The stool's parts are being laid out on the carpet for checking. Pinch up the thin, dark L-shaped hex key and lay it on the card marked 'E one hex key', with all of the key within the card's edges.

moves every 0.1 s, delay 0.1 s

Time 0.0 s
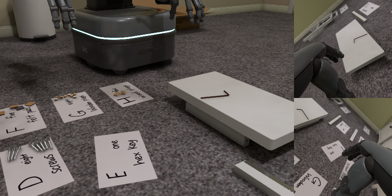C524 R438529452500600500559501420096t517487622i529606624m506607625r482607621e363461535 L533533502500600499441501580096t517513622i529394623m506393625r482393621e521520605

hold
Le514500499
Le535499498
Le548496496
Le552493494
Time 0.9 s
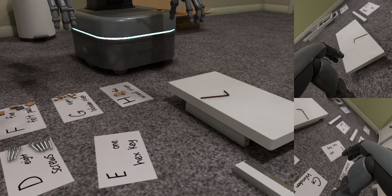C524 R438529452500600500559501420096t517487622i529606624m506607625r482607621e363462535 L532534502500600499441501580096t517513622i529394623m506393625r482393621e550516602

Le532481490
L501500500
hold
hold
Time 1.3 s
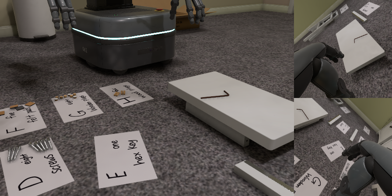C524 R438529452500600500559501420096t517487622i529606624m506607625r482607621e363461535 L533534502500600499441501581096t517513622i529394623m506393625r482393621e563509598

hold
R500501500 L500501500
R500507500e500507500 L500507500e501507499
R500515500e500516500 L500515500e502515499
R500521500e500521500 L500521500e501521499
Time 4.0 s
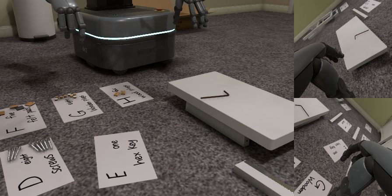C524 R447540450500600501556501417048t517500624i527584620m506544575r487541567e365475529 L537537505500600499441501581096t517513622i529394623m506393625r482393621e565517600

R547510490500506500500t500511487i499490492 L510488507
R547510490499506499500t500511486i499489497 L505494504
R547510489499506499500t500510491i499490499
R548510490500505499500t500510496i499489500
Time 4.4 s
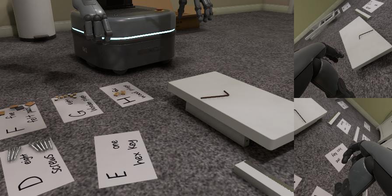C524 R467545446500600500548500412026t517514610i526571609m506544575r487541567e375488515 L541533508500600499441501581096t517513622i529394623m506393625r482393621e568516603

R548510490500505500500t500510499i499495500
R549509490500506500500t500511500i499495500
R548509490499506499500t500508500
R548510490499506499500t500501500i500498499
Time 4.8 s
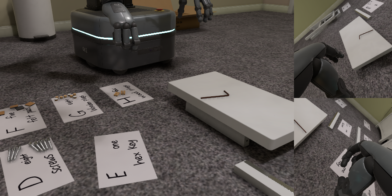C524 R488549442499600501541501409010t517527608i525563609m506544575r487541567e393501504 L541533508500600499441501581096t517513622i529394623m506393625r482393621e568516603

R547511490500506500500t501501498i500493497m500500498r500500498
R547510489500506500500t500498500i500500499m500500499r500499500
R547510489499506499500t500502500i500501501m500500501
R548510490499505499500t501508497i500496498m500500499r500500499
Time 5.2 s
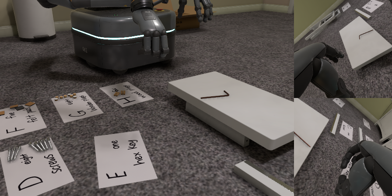C524 R508554437500600501532501405007t518528607i525559608m506544574r487540566e414510497 L541533508500600499441501581096t517513622i529394623m506393625r482393621e568516603

R547511490500505500500t500502500i500501501m500500501r500501500
R546512490500506500500t500503499i500498499m500500499
R546514490499506499500t499498502i500504502m500500501r500500501
R546516490499506499500
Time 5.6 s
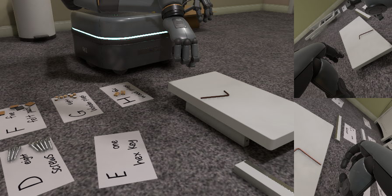C524 R529559434499600501524501403002t518532607i525559608m506544574r487541566e437511494 L541533508500600499441501581096t517513622i529394623m506393625r482393621e568516603

R543519490500506499500
R538522491500506499500
R530524493499505500500
R518521496499504500500
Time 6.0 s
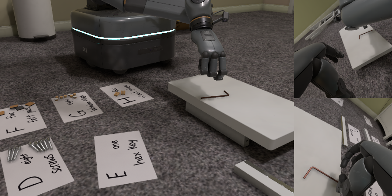C524 R547567430500600501516501401005t517531608i525561609m506544575r487540567e460507495 L541533508500600499441501581096t517513622i529394623m506393625r482393621e568516603

R507517498
R501510499500501499500
hold
hold
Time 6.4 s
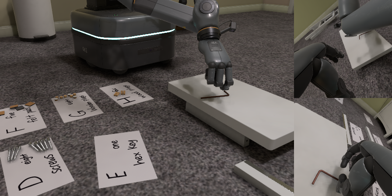C524 R550573429500600500513500401005t517531608i525561609m506544575r487540567e470504498 L541533508500600499441501581096t517513622i529394623m506393625r482393621e568516603

hold
R498507501
R497514502
R497518502
R498516501
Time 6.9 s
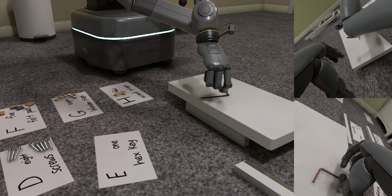C524 R549576430500600500513500401005t517531608i525561609m506544575r487540567e470504499 L541533508500600499441501581096t517513622i529394623m506393625r482393621e568516603

R500513501
R500509500
hold
hold
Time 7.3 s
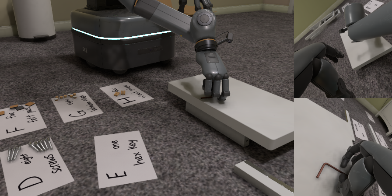C524 R549581430500600500513500401005t517531608i525561609m506544575r487540567e473504501 L541533508500600499441501581096t517513622i529394623m506393625r482393621e568516603

hold
Rt500506500i499495500
hold
Ri499495500
Rt500503500i499495500
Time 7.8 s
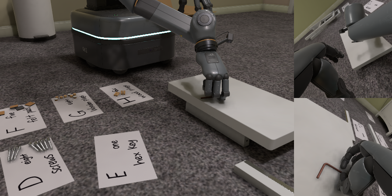C524 R549581430500600500513500401000t517536607i525557609m506544575r487540567e473504501 L541533508500600499441501581096t517513622i529394623m506393625r482393621e568516603

Rt500502500i499495500
Rt500502500i499495500
Rt500503500
Rt500499500i500499500
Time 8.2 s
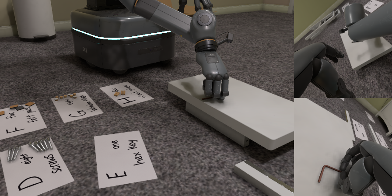C524 R549581430500600500513500401000t517538607i524552609m506544575r487540567e473504501 L541533508500600499441501581096t517513622i529394623m506393625r482393621e568516603

Rt501502499i500498498m500500498r500500498
Rt501503498i500497497m500500497r500500497
Ri500496498
Rm500500497r500500497
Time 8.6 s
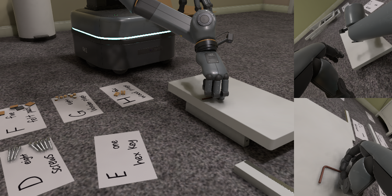C524 R549581430500600500513500401000t517538607i524552609m506544573r487540565e473504501 L541533508500600499441501581096t517513622i529394623m506393625r482393621e568516603

Rm500500497r500500497
Rm500500497r500500497
hold
R499500501m500500497r500500497
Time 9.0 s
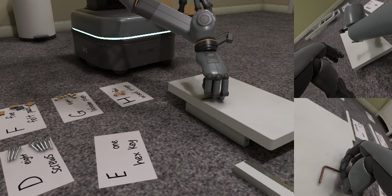C524 R549581430500600500513500401000t517538607i524551609m506544569r487540561e473504501 L541533508500600499441501581096t517513622i529394623m506393625r482393621e568516603

R499496501
R500492500
R501489499m500501498r500501499
R500489499e492500493
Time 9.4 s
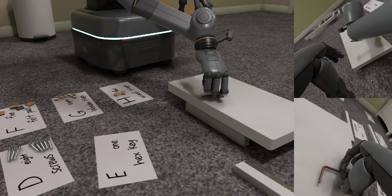C524 R549579430500600500513500401000t517538607i524551609m506544567r487540559e472505500 L541533508500600499441501581096t517513622i529394623m506393625r482393621e568516603

R499489500
R500489500
R500488500
R500491500
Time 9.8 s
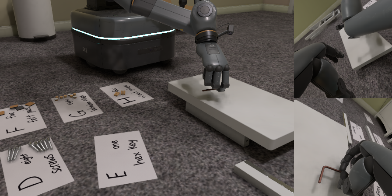C524 R549575430500600500513500401000t517538607i524551609m506545565r487541558e469505498 L541533508500600499441501581096t517513622i529394623m506393625r482393621e568516603

hold
R500499500
hold
hold
R493500497
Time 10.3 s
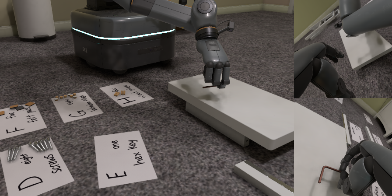C524 R549573430500600500513500401000t517538607i524551609m506545565r487541558e468505497 L541533508500600499441501581096t517513622i529394623m506393625r482393621e568516603

R486500493
R475500487500499500500
R468500483
R460501480499499499500
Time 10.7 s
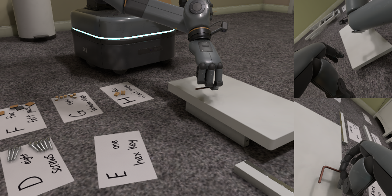C524 R541573426500600500514500401000t517538607i524551609m506545565r487541558e462507496 L541533508500600499441501581096t517513622i529394623m506393625r482393621e568516603

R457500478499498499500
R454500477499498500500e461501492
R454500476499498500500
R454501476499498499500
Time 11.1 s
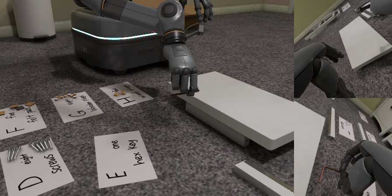C524 R523573416501600498516498401000t517538607i524551609m506545565r487541558e447509492 L541533508500600499441501581096t517513622i529394623m506393625r482393621e568516603

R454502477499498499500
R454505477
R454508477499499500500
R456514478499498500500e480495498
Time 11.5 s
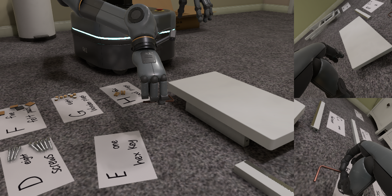C524 R503574406502600497519497402000t517538607i524551609m506545565r487541558e433508491 L541533508500600499441501581096t517513622i529394623m506393625r482393621e568516603

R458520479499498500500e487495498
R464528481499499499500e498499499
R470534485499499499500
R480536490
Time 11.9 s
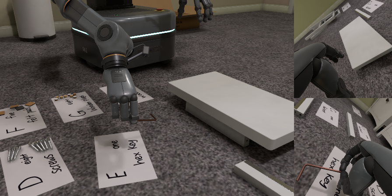C524 R486585397502600496521496402000t517538607i524551609m506545565r487541558e428506490 L541533508500600499441501581096t517513622i529394623m506393625r482393621e568516603

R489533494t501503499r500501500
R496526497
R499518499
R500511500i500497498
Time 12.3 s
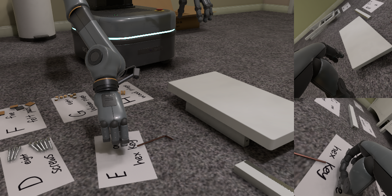C524 R482597394503600496522495403000t517539607i524550608m506545565r487542558e438508490 L541533508500600499441501581096t517513622i529394623m506393625r482393621e568516603

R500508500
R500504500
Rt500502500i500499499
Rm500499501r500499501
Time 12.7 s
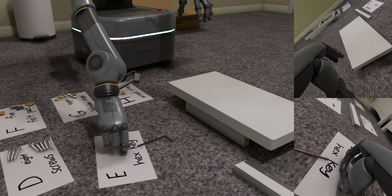C524 R482600394503600496522495403000t517539607i524550608m506545565r487542558e445508491 L541533508500600499441501581096t517513622i529394623m506393625r482393621e568516603

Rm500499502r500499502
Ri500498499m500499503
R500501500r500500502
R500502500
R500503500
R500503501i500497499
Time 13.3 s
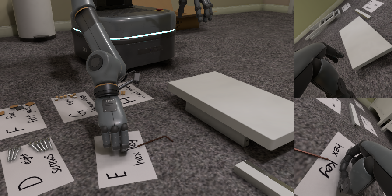C524 R482600394503600495522495402000t517539607i524550608m506544568r487541561e445507491 L541533508500600499441501581096t517513622i529394623m506393625r482393621e568516603

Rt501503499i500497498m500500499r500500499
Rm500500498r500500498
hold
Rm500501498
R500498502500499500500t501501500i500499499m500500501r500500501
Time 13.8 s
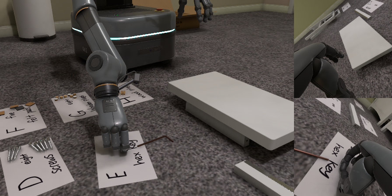C524 R482600394503600495522495403000t517539606i524550608m506544567r487542559e446507491 L541533508500600499441501581096t517513622i529394623m506393625r482393621e568516603

R501491502t501496500i501505500m500500505r500499504
R507482502499498500500t500493501i501510501m500499508r500499506
R515476505499497500500t500492501i501510501m500500506r500500506 L500499500
R525481509499496499500t500495501m500500504r500500504
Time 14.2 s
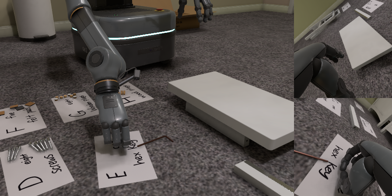C524 R482598395503600495523495403000t517538607i524553608m506544569r487541562e438508491 L541533508500600499441501581096t517513622i529394623m506393625r482393621e568516603

R535488512499495499500
R537496513499495499500
R533499511499496499500
R524503508499498500500
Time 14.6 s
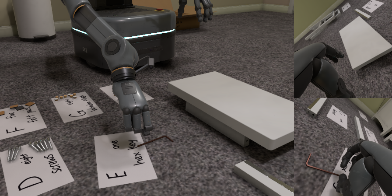C524 R496591400504600494530493405005t517531608i525561609m506544575r487541567e437509492 L541533508500600499441501581096t517513622i529394623m506393625r482393621e568516603

R516504506499498500500
R508502503
hold
R501500500
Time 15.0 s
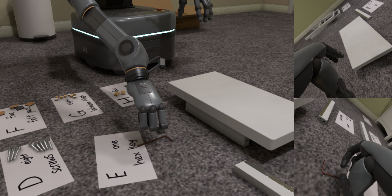C524 R504592402505600493532491406005t517531608i525561609m506544575r487541567e442510493 L541533508500600499441501581096t517513622i529394623m506393625r482393621e568516603

hold
hold
R500505500
R501512500
R501517501
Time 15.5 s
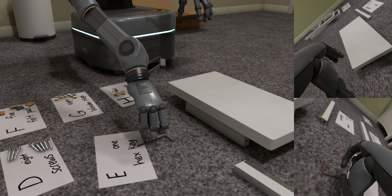C524 R504593402505600492532491406005t517531608i525561609m506544575r487541567e443510493 L541533508500600499441501581096t517513622i529394623m506393625r482393621e568516603

R501517500
R500514500
R500509500
R500505500
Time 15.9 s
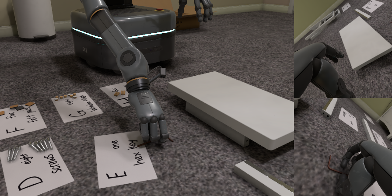C524 R504599402505600493533492406005t517531608i525561609m506544575r487541567e453509494 L541533508500600499441501581096t517513622i529394623m506393625r482393621e568516603

hold
hold
Rt501503501i500498500
Rt500506501i499495500
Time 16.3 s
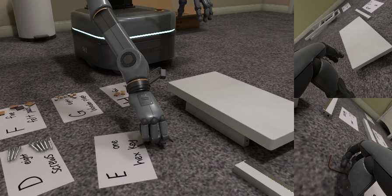C524 R504600402505600493533492406006t517530607i525561609m506544575r487541567e456508494 L541533508500600499441501581096t517513622i529394623m506393625r482393621e568516603

Rt500505501
Ri500494500
R498504501i499494499
Ri499494499
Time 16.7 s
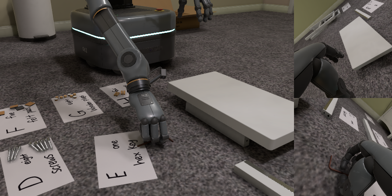C524 R505600402505600493533492406003t516530608i525556609m506544575r487541567e456508494 L541533508500600499441501581096t517513622i529394623m506393625r482393621e568516603

Rt501501500i500499499
Rt502504499i500498499m500500499r500500499
Rt502505499i500497499m500500497r500500497
hold
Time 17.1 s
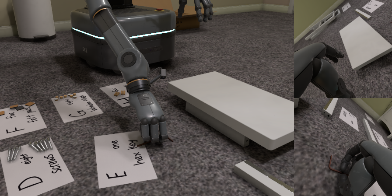C524 R505600402505600493533492406000t516531607i524552608m506544575r487541567e455508494 L541533508500600499441501581096t517513622i529394623m506393625r482393621e568516603

Ri500498499m500500497r500500497
Rt501506499i500498499m500500497r500500497
Rt501505500m500500497r500500497
Rm500500497r500500497
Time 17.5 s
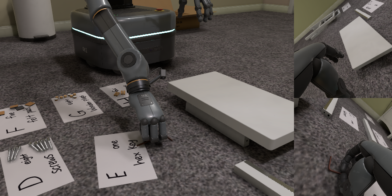C524 R504600402505600493533492406000t517533606i524548607m506544571r487541563e455508494 L541533508500600499441501581096t517513622i529394623m506393625r482393621e568516603

Rt501505500m500500497r500500497
R499503500i500498499m500500497r500501498
hold
Rm500501498r500501499
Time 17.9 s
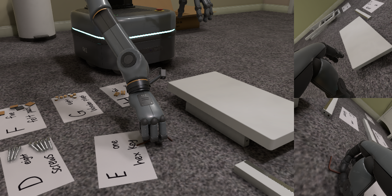C524 R505600402505600493533491406000t517533606i524548607m506544567r487541559e456508494 L541533508500600499441501581096t517513622i529394623m506393625r482393621e568516603

Rt501506499r500501499
R499500501
R499496501
R499492500t501505499
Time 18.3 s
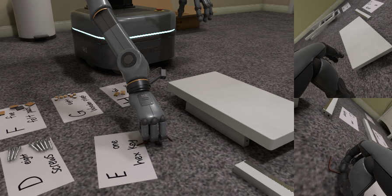C524 R505600402505600493533492406000t517534607i524548608m506545565r487542558e455509494 L541533508500600499441501581096t517513622i529394623m506393625r482393621e568516603

R500489499i500496498
R499490500
R499489500
R500488500e484498496
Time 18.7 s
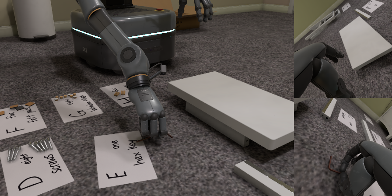C524 R504596402505600492532491406000t517535607i524549609m506545565r487542558e448510494 L541533508500600499441501581096t517513622i529394623m506393625r482393621e568516603

R500488500
R500492501
hold
hold
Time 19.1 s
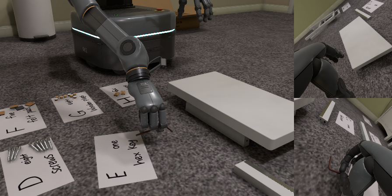C524 R504592403505600492532491406000t517535608i524549609m506545565r487542558e442510493 L541533508500600499441501581096t517513622i529394623m506393625r482393621e568516603

R494500498500502500500
R487499496500504500500
R478500494500508500500
R474501493500512499500
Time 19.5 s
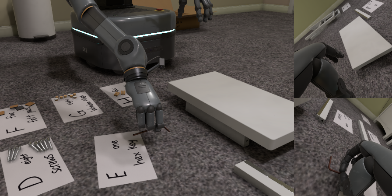C524 R501592402504600492530491405000t517535608i524549609m506545565r487542558e440510493 L541533508500600499441501581096t517513622i529394623m506393625r482393621e568516603

R471503493499515499500
R470505492499516500500
R473510493499514500500
R480514495499511500500
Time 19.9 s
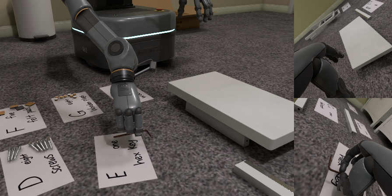C524 R489593398503600491509490401000t517535608i524549609m506545565r487542558e437511494 L541533508500600499441501581096t517513622i529394623m506393625r482393621e568516603

R489514497500507500500
R495511498
R499509500
R499507500
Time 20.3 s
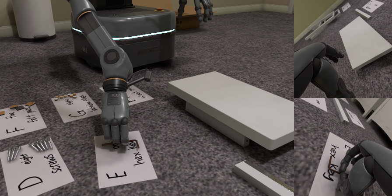C524 R484598397503599490498490400000t517535608i524549609m506545565r487542558e443511495 L541533508500600499441501581096t517513622i529394623m506393625r482393621e568516603

R501504500
hold
hold
R499501501
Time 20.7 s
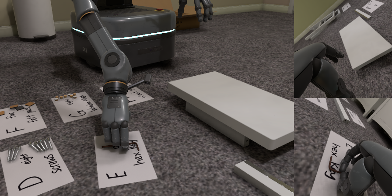C524 R484600396503599490498490401000t517535607i524549609m506545565r487542558e445511494 L541533508500600499441501581096t517513622i529394623m506393625r482393621e568516603

R499500501t500501500i500499499
Rt500499500i500501500
R500498500t500498500
R500493500t500497500i500502500
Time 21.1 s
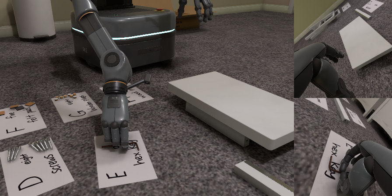C524 R483600397503599490499490400000t517535607i524549609m506545565r487542558e445511495 L541533508500600499441501581096t517513622i529394623m506393625r482393621e568516603

R500486499t500497500i500503500
R500477500t500494500i501509500m500499503r500499503
R500467500t500490501i501515500m500500505r500499505
R500460500t501485501i502518501m500500506r500499505e469497498
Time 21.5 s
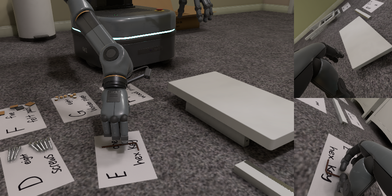C524 R483594397503599490498490401001t517531607i525553609m506544566r487542558e438512495 L541533508500600499441500581096t517513622i529394623m506393625r482393621e568516603

R500458500t501486504i502518500m500500506r500499505e473494497
R500466501500500500500t500488503i501513500m500499505r500499504e482495498
R500477500t500495501e490496498
R499490500t500500498
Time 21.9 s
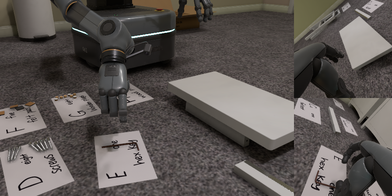C524 R484578397503599490498490401028t517515610i527575609m506544573r487540565e427510494 L541533508500600499441501581096t517513622i529394623m506393625r482393621e568516603

R500497500r500500501
R500500500
hold
hold
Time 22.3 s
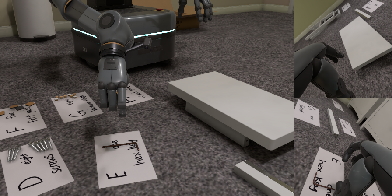C524 R483575397503599490498490401029t517515608i527578609m506543574r487540567e426510494 L541533508500600499441501581096t517513622i529394623m506393625r482393621e568516603

hold
hold
hold
hold
